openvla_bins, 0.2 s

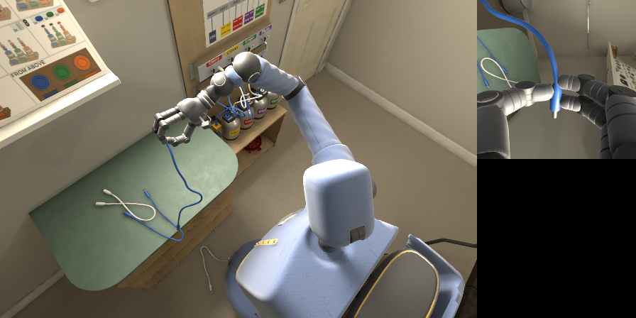R -245 -59 772, -74 67 6, -37 -33 -87, 6, tips 0 -16 157, 15 10 161, -15 15 160. Base. Camera 1950, 5 -48 -88

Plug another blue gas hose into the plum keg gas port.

140 101 110 129 117 136 0 128 128 128 128 128 128 128 128 128 128 128 128
